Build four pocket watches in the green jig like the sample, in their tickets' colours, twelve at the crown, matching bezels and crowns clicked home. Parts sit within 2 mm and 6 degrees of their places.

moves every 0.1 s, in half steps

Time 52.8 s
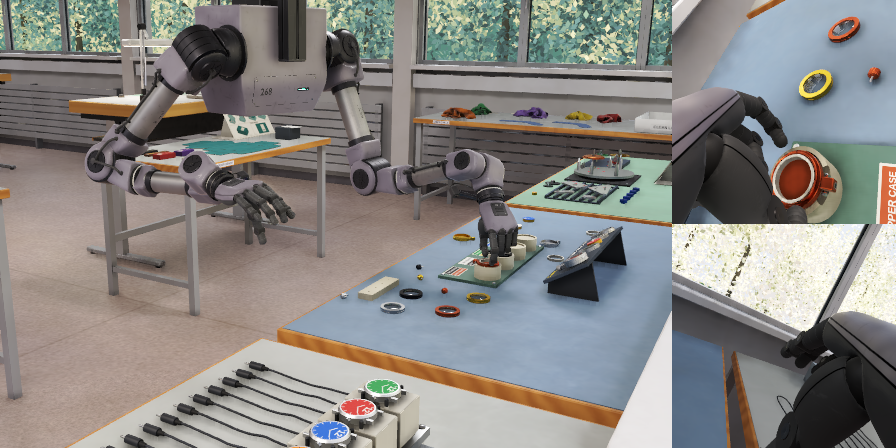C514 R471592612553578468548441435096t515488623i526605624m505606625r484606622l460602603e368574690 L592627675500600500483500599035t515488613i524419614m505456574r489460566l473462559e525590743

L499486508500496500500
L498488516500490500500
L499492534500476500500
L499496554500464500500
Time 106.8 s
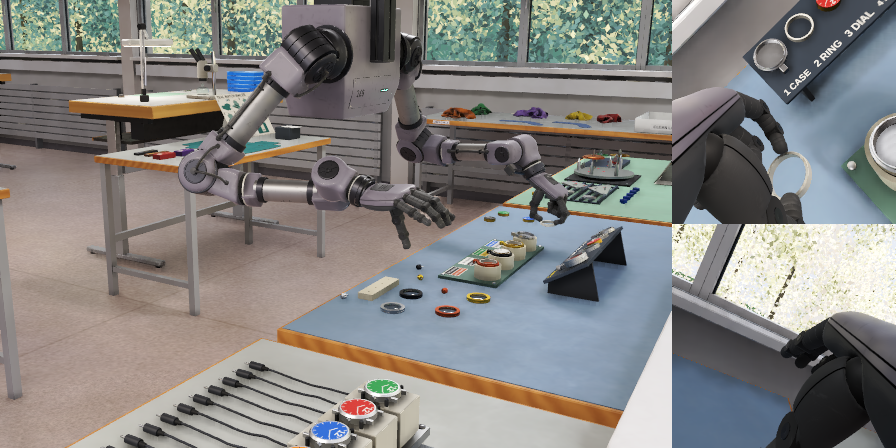C514 R546592607559578480561441447096t515488623i526605624m505606625r484606622l460602603e428574661 L644624749501600500424501565022t516479608i523428609m505456566r488459559l473461554e560578811

L412500435
L427500447
L446500459
L464500472
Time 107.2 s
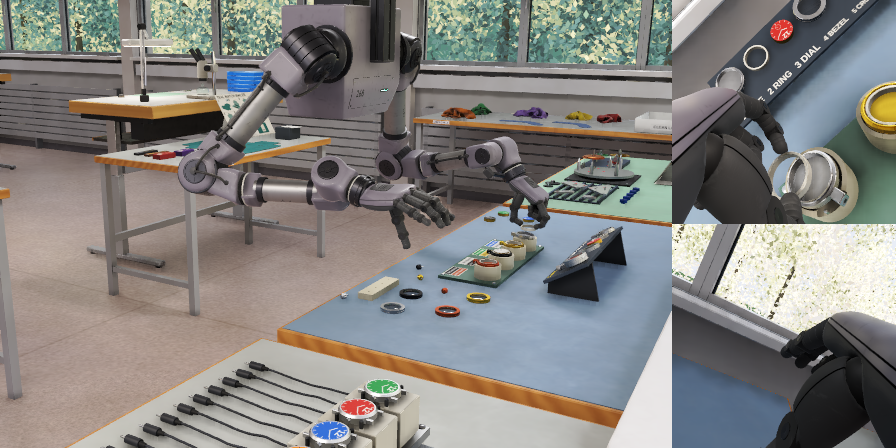C514 R546592607559578480561441447096t515488623i526605624m505606625r484606622l460602603e428574661 L629624738501600500424501565022t516479608i523428609m505456566r488459559l473461554e544588797

L481500486
L494500495
hold
L500500500
hold
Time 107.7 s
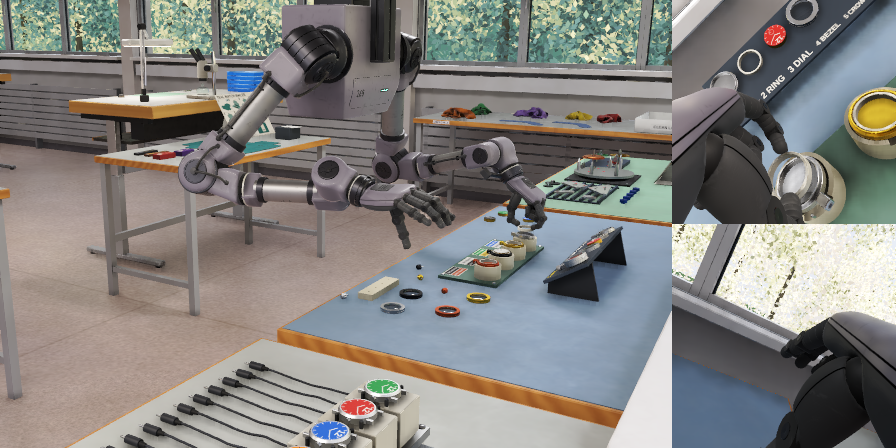C514 R546592607559578481561441447096t515488623i526605624m505606625r484606622l460602603e428574661 L628624737500600500424500565022t516479608i523428609m505456566r488459559l473461554e541590793

hold
L500508500
L500514498
L500514498
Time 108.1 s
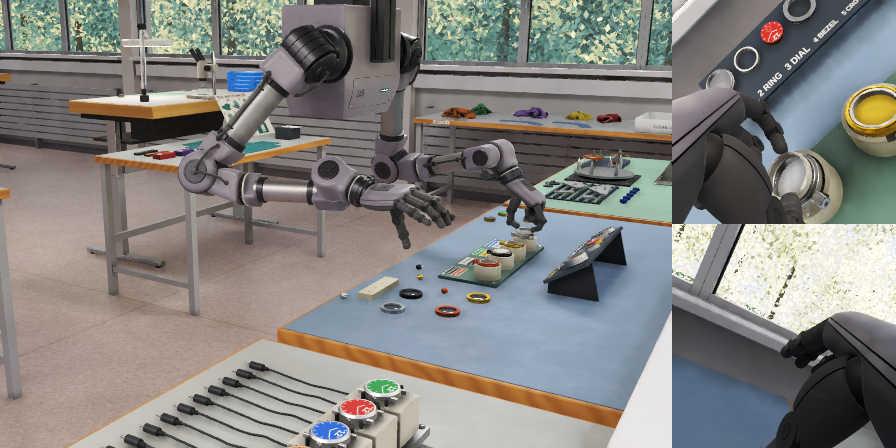C514 R546592607559578481561441447096t515488623i526605624m505606625r484606622l460602603e428574661 L628626736500600500424500565022t516479608i523428609m505456566r488459559l473461554e541590792

L500512500
L500510500
L500510500
L500508500t500498500m500500501
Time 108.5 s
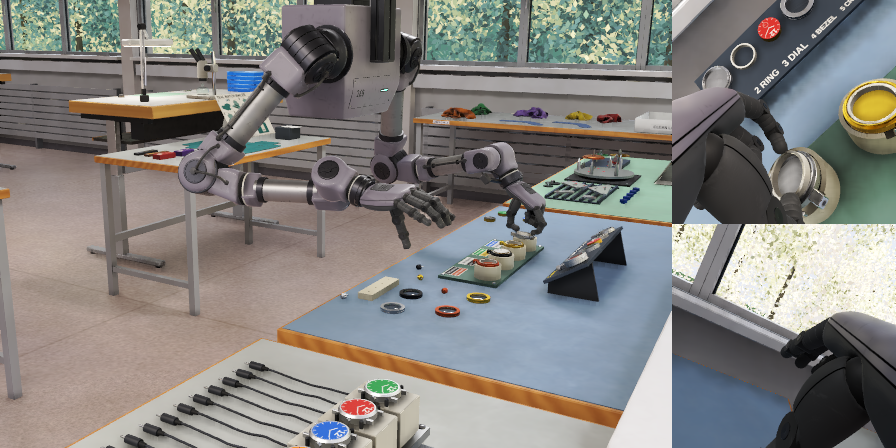C514 R546592607559578481561441447096t515488623i526605624m505606625r484606622l460602603e428574661 L628627736500600500424500565022t516479608i523429609m505456566r488459559l473461554e540590792

L500508500r500500501
Lt500497500
hold
Lr500500499
Lm500500499
hold
L498504502
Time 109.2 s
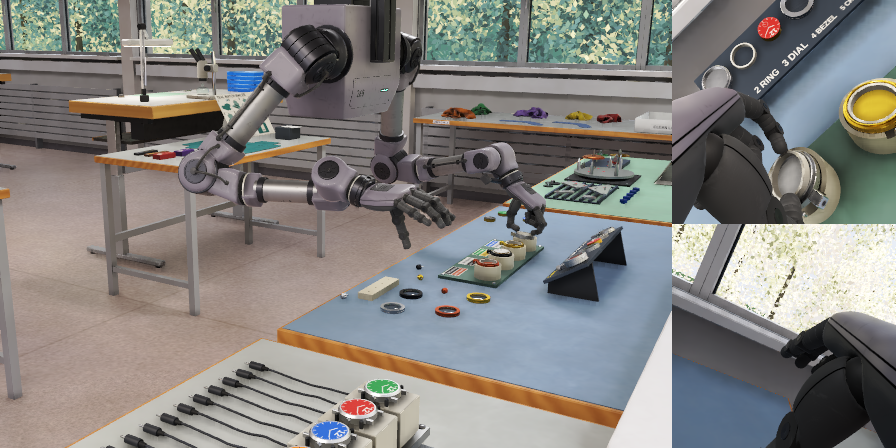C514 R546592607559578481561441447096t515488623i526605624m505606625r484606622l460602603e428574661 L628628736500600500424500565022t516480608i523429609m505456567r488459559l473461554e540591791

L498502504
L500504504
L500506502
hold
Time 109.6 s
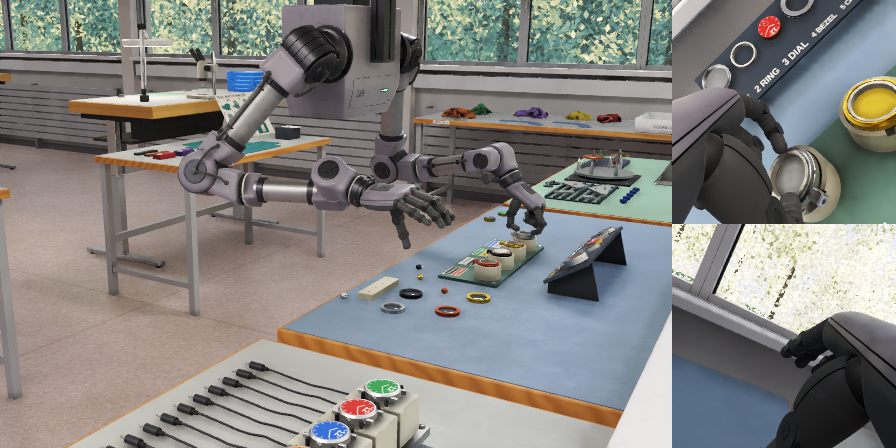C514 R546592607559578481561441447096t515488623i526605624m505606625r484606622l460602603e428574661 L628628737500600500424500565022t516479608i523429609m505456566r488459559l473461554e540590792

L498506500i500504499
hold
hold
L498502502
L500500502
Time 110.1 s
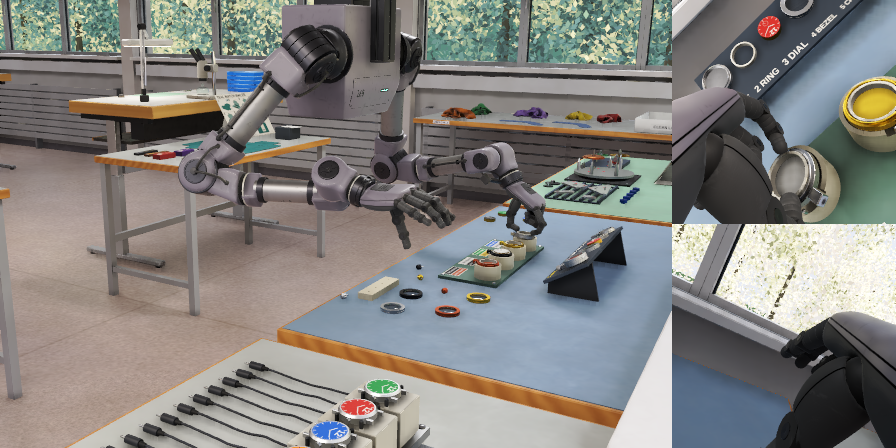C514 R546592607559578481561441447096t515488623i526605624m505606625r484606622l460602603e428574661 L628628737500600500424500565022t516479608i523429609m505456566r488459559l473461554e540590792

L500502502
L500506500
hold
hold
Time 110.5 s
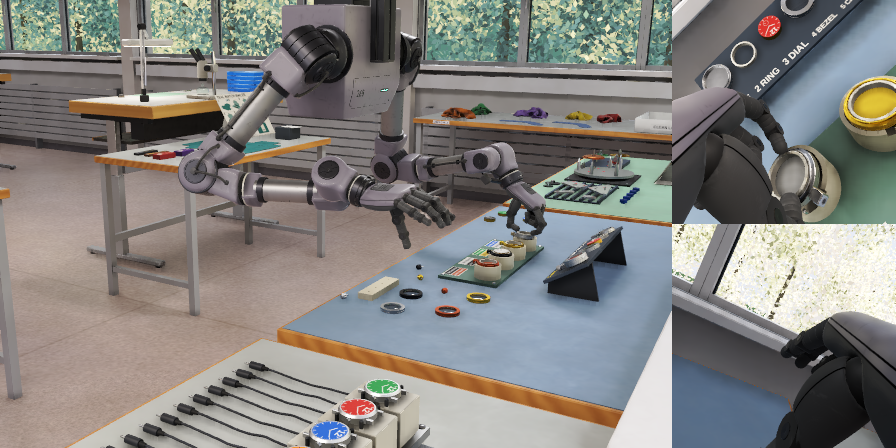C514 R546592607559578481561441447096t515488623i526605624m505606625r484606622l460602603e428574661 L628628737500600500424500565022t516479608i523429609m505456566r488459559l473461554e540590792

L498502502
L498500502
L500502500
L500506500
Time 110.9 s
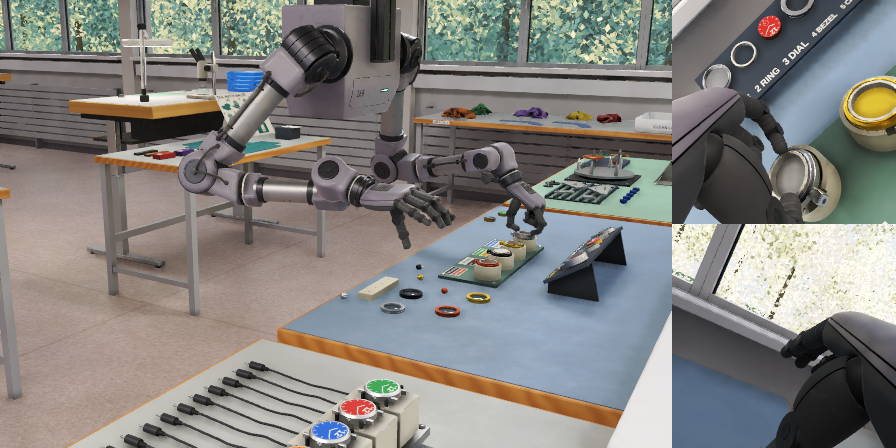C514 R546592607559578481561441447096t515488623i526605624m505606625r484606622l460602603e428574661 L628628737500600500424500565022t516479608i523429609m505456566r488459559l473461554e540590792

hold
hold
Li500503499
Lt500499500i500501500
Lt500501500i500499500
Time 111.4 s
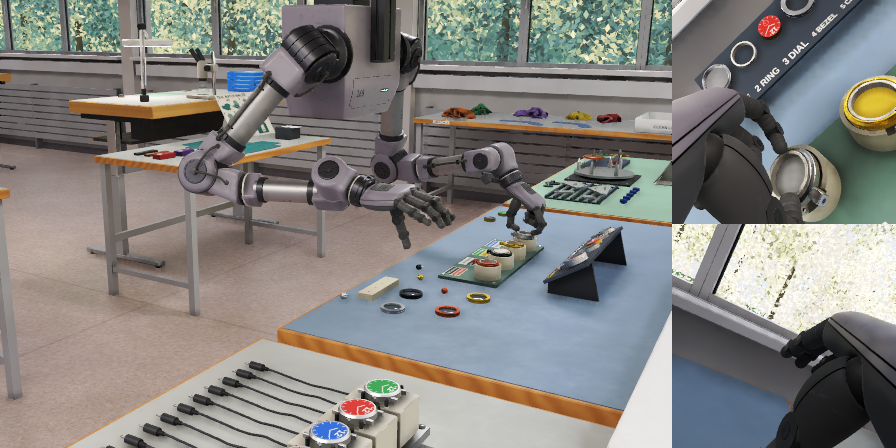C514 R546592607559578481561441447096t515488623i526605624m505606625r484606622l460602603e428574661 L628628737500600500424500565022t516479607i523428610m505456566r488459559l473461554e540590792

hold
Lt500502501i500499500
Lt500502501i500498500
Lt500505501i501496500
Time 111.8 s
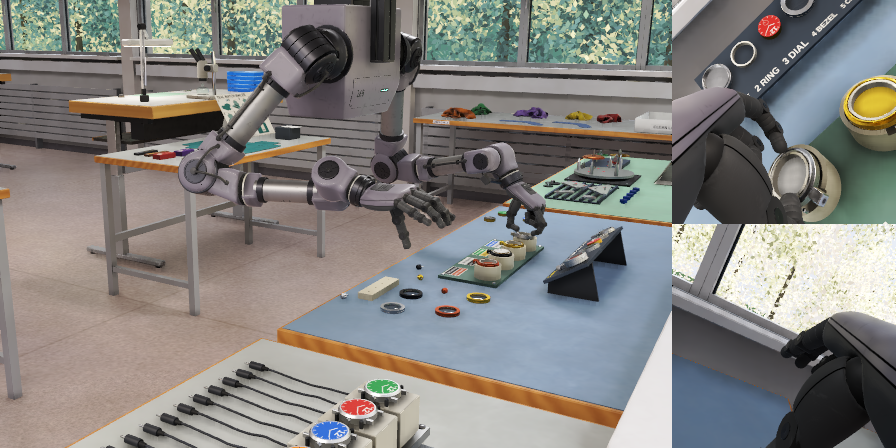C514 R546592607559578481561441447096t515488623i526605624m505606625r484606622l460602603e428574661 L628628737500600500424500565023t516480607i523428609m505456566r488459559l473461554e540590792

Lt500506501i501495500
hold
Lt500505500i500499500
Lt500504500i500501500
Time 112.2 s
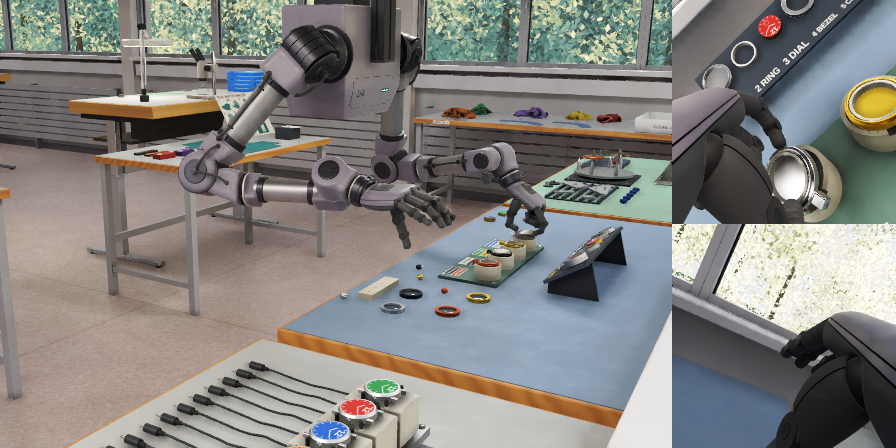C514 R546592607559578481561441447096t515488623i526605624m505606625r484606622l460602603e428574661 L628628737500600500424500565030t515485608i524423609m505456566r488459559l473461554e540590792

hold
Lt500500499m500500502r500501502l500500502
Lt500498500m500500505r500501504l500501503
Lm500500506r500501505l500501504
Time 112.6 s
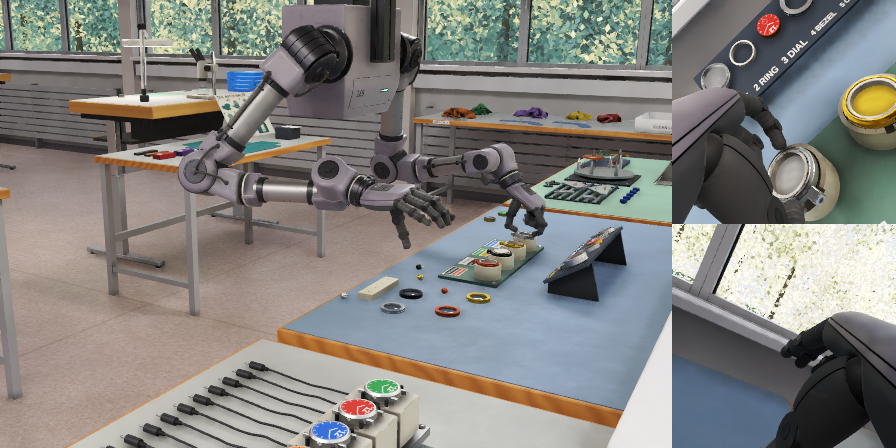C514 R546592607559578481561441447096t515488623i526605624m505606625r484606622l460602603e428574661 L628628737500600500424500565029t516484608i524424609m505456570r489460562l473462556e540590792

Li500499500m500500505r500500504l500501503
Lr500500503l500500502
Li500501500m500500502r500500502
L500498500t500497500i500501500l500500501
L500494500t500494499i500503499m500500499r500500499l500500499
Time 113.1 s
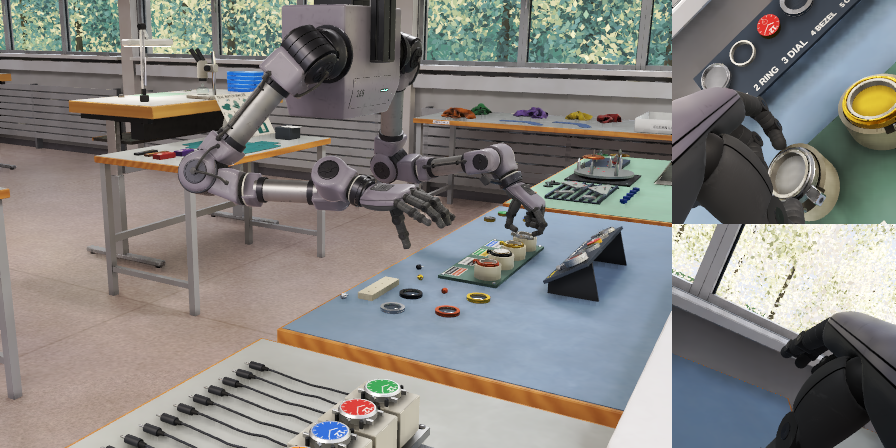C514 R546592607559578481561441447096t515488623i526605624m505606625r484606622l460602603e428574661 L628628737500600500424500565028t516483608i524424609m505456574r489460566l473462559e540590792

L500490500t500498500i500500501m500500501r500500501l500500501
L500486500t500501500i500500501m500500501r500500501
L503484506500496500500m500500501l500500501
L510486517500490500500i500501500
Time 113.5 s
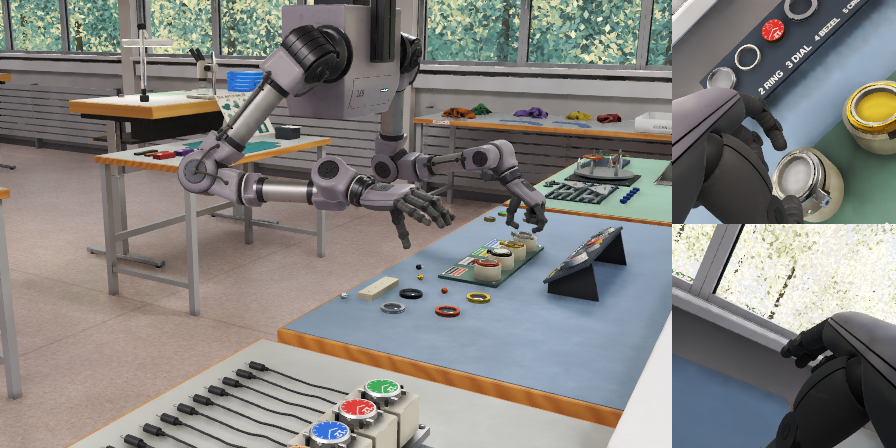C514 R546592607559578481561441447096t515488623i526605624m505606625r484606622l460602603e428574661 L628625737500600500423500564026t516482608i523425610m505456575r489460566l473462560e541590794

L522492538500478500500
L534496560500466500500
L546500583500454500500
L557500600500444500500
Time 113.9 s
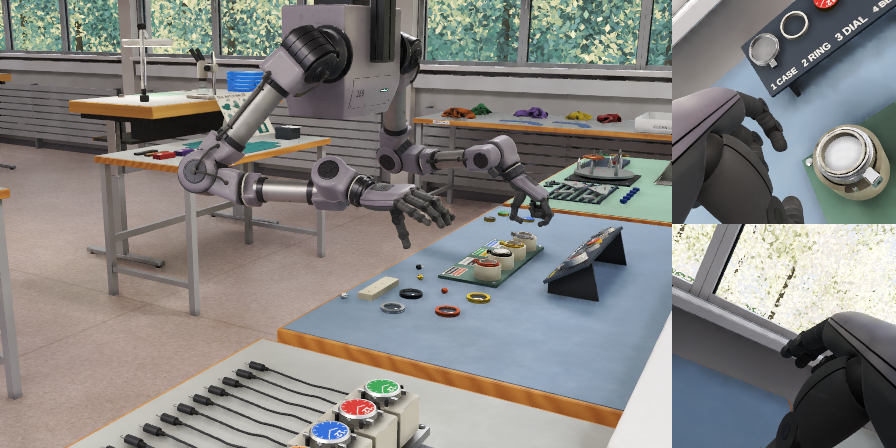C514 R546592607559578481561441447096t515488623i526605624m505606625r484606622l460602603e428574661 L635624750500600500410500544026t516482608i523426610m505456575r489460566l473462560e546583806

L562500608500438500500
L564500611500436500500
L563500613502434498500
L563500615502434498500
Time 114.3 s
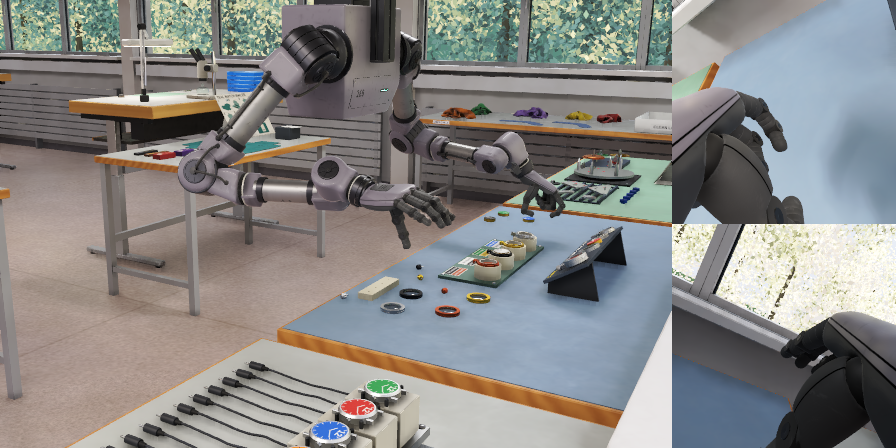C514 R546592607559578481561441447096t515488623i526605624m505606625r484606622l460602603e428574661 L649624774500600500400500497026t516482608i523426610m505456575r489460566l473462560e556571820

L564500611500436500500
L564500611502436500500
L564500611502436500500
L560502608502436500500
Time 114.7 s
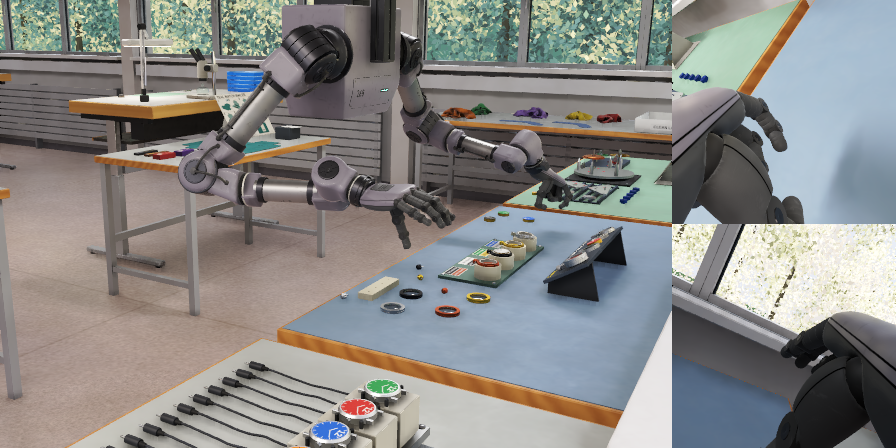C514 R546592607559578481561441447096t515488623i526605624m505606625r484606622l460602603e428574661 L663624798500600500413499451026t516482608i523426610m505456575r489460566l473462560e567565822

L553500598502444500500
L544500581502452498500
L531502553502468500500
L519504532500480500500
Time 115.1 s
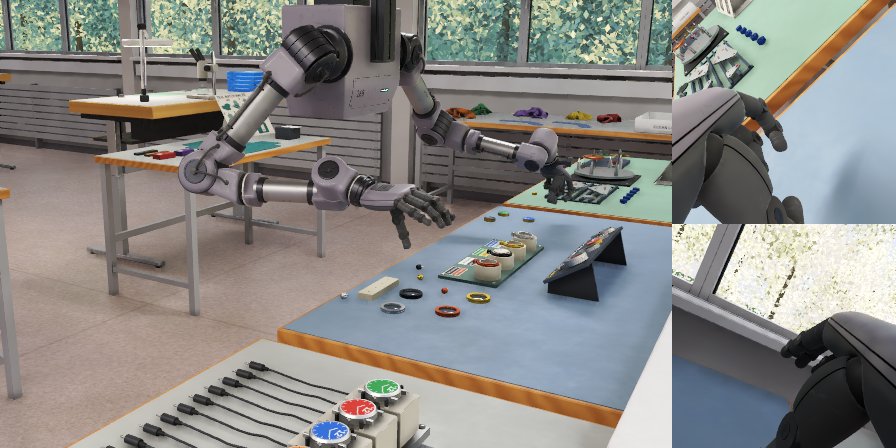C514 R546592607559578481561441447096t515488623i526605624m505606625r484606622l460602603e428574661 L672624816500600500435500424026t516482608i523426610m505456575r489460566l473462560e576566817

L509502515500490500500
hold
hold
hold
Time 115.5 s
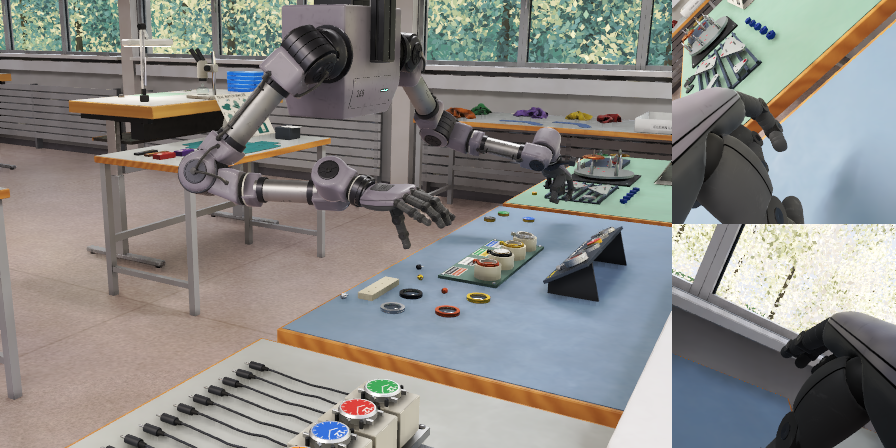C514 R546592607559578481561441447096t515488623i526605624m505606625r484606622l460602603e428574661 L674624818500600500438500422026t516482608i523426610m505456575r489460566l473462560e577567815

hold
B493500500
B481500500
B466500500
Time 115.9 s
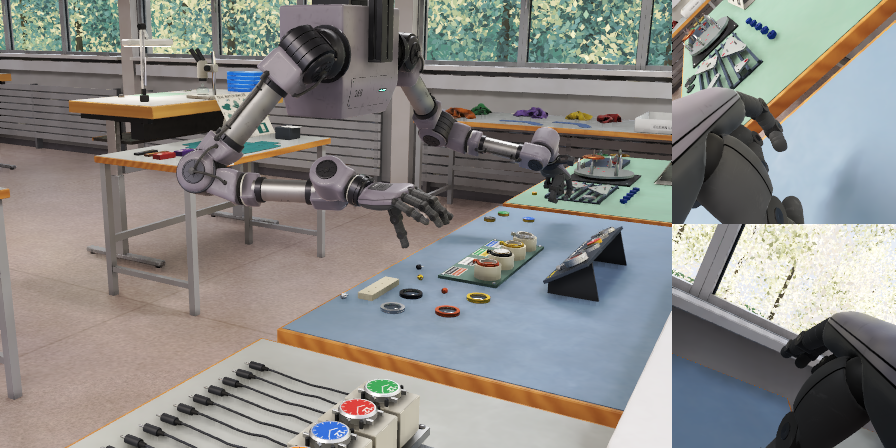C514 R544592608559578480561441447096t515488623i526605624m505606625r484606622l460602603e425574662 L672624819500600500438500422026t516482608i523426610m505456575r489460566l473462560e574567817

B453501500
B445501499
B442501499
B442500499
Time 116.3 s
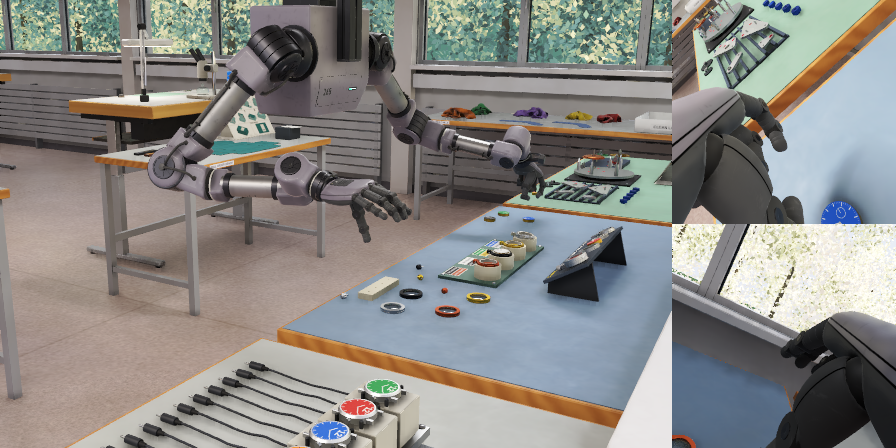C514 R523592620559578480561441447096t515488623i526605624m505606625r484606622l460602603e406574674 L652624831500600500438500422026t516482608i523426610m505456575r489460566l473462560e555567828

B446500500
B456501500
B467501500
B481500500
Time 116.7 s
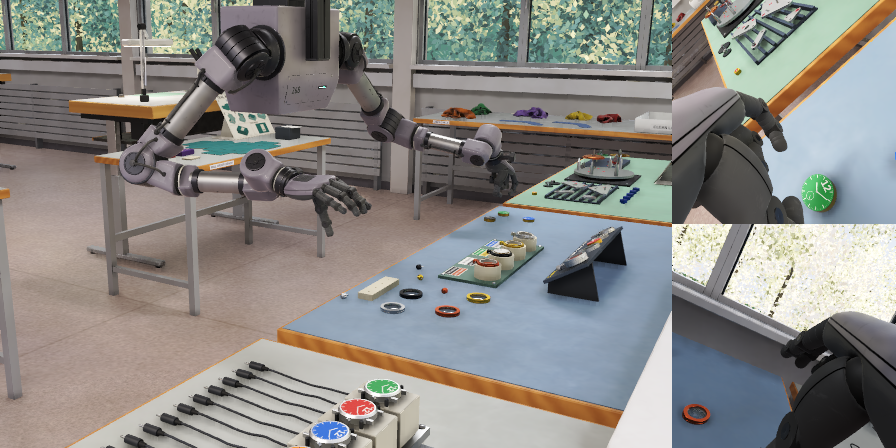C514 R505592631559578480561441447096t515488623i526605624m505606625r484606622l460602603e388574685 L634624842500600500438500422026t516482608i523426610m505456575r489460566l473462560e537567839

L502500498
hold
hold
hold
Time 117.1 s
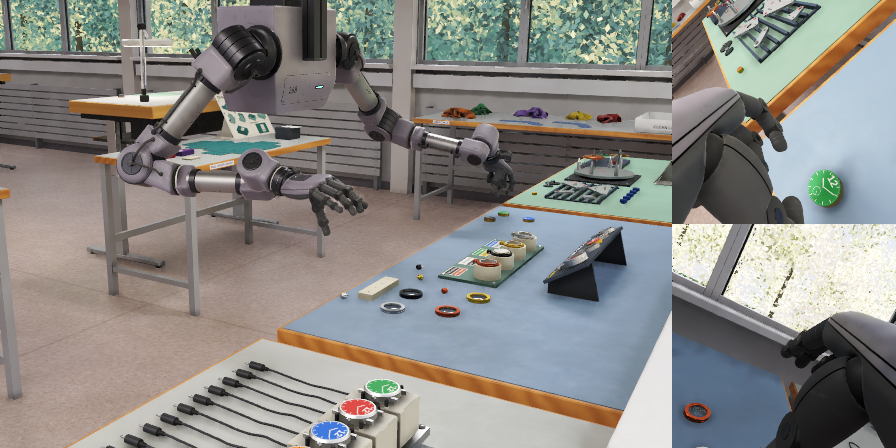C514 R505592631559578480560441447096t515488623i526605624m505606625r484606622l460602603e387574685 L633624842500600500438500422026t516482608i523426610m505456575r489460566l473462560e536567840

hold
hold
hold
L504522496
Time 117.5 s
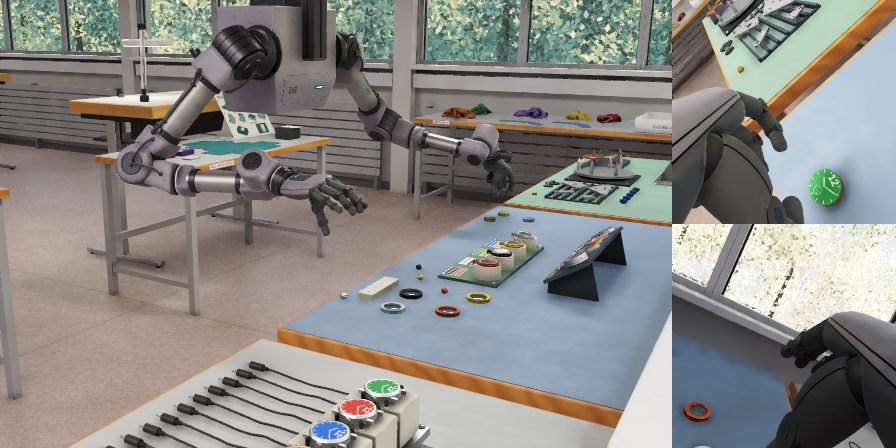C514 R505592631559578480561441447096t515488623i526605624m505606625r484606622l460602603e387574685 L633624842500600500438500422026t516482608i523426610m505456575r489460566l473462560e536567840

L507542495500502500500
L509550489
L509548493
L507536495
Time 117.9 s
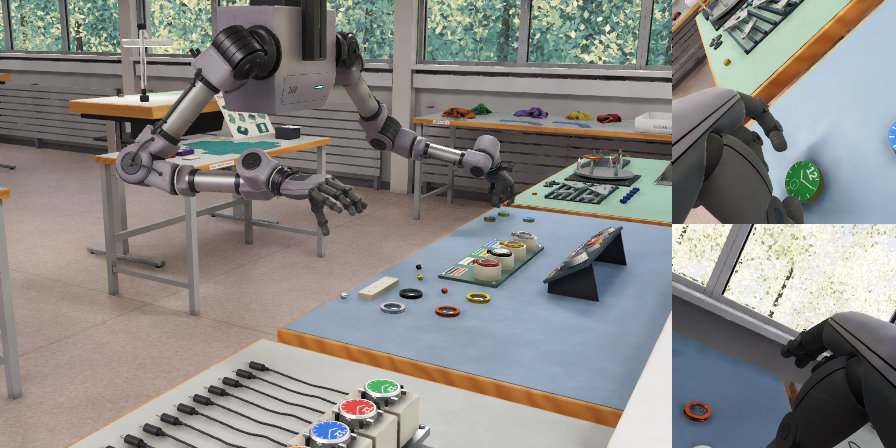C514 R505592631559578480561441447096t515488623i526605624m505606625r484606622l460602603e387574685 L635634841500600500437499422026t516482608i523426610m505456575r489460566l473462560e537573831

L502522498500502498500
L500514500
L498508502
L500504500
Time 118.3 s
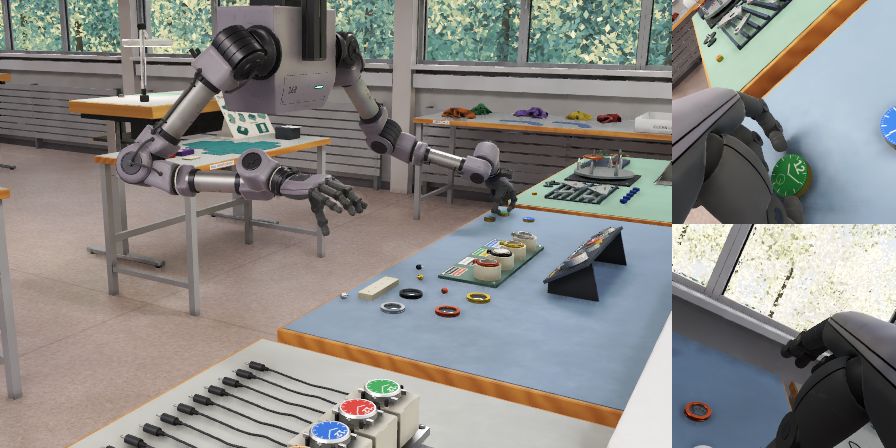C514 R505592632559578480561441447096t515488623i526605624m505606625r484606622l460602603e387574685 L635638841500600500436500423026t516482608i523426610m505456575r489460566l473462560e537575829

hold
hold
hold
Lt500495500i500504500
Lt500494500i500505500
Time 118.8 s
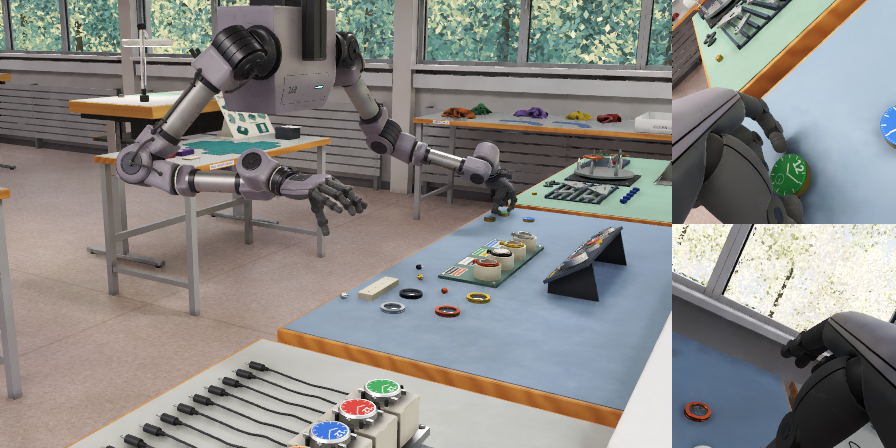C514 R505592632559578480561441447096t515488623i526605624m505606625r484606622l460602603e387574685 L635638841500600500436500423022t516480608i523428610m505456575r489460566l473462560e537575829

Li500505500
Li500505500
Li500505500
Lt500502500i500501499
Lt500499499i500503498m500500498r500500498l500500498
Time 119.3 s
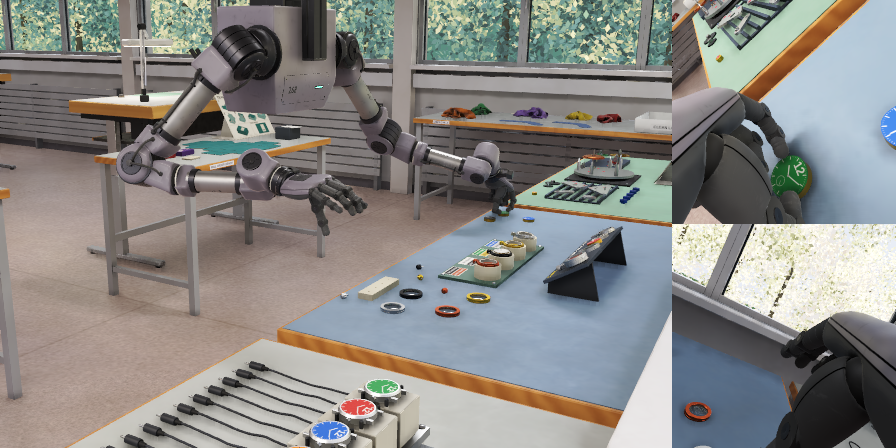C514 R505592632559578480561441447096t515488623i526605624m505606625r484606622l460602603e387574685 L635638841500600500436500423018t516478609i523433609m505456575r489460566l473462560e537575829

Lt501496498i500503498m500500497r500500497
Lt500495499i499505499m500500497r500500497l500500497
Lm500500497r500500497
Lm500500497r500500497l500500498
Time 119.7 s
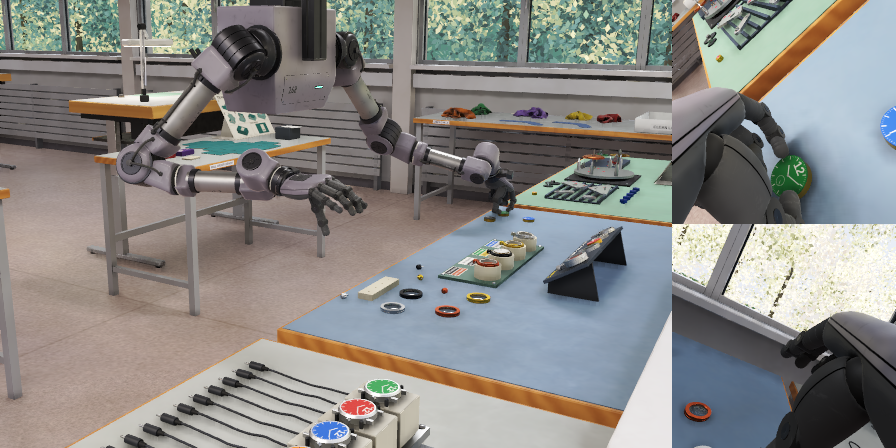C514 R505592632559578480561441447096t515488623i526605624m505606625r484606622l460602603e387574685 L635638841501600500436500423017t515477609i523433610m505456571r489460563l473462557e537575829

Li500506498m500500497r500500497l500500498
Lm500500497r500500497l500500498
L500498500
L500494500502500502500m500500497r500499497l500499498
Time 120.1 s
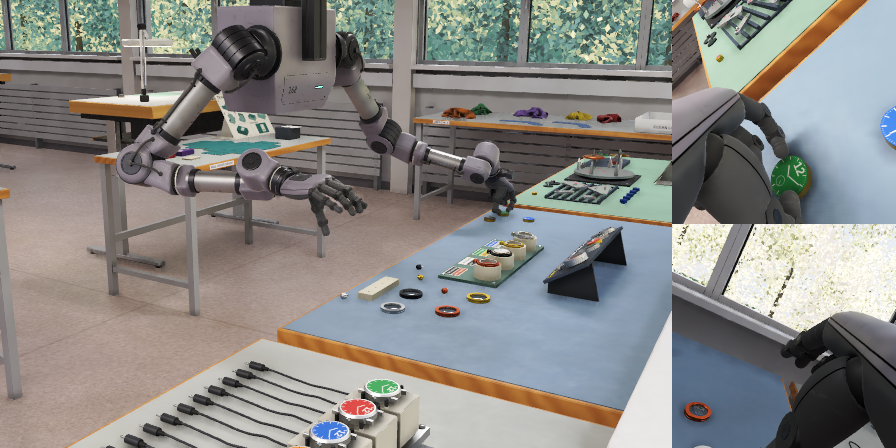C514 R505592632559578480561441447096t515488623i526605624m505606625r484606622l460602603e387574685 L635638841500600500436500423017t515477609i523433610m505456567r489460559l473462554e537575829

L500486500
L500476498t501495498m500500497r500499498l500499498
L499464494500504500500
L498452484500512500500m500499498r500499499l500499498
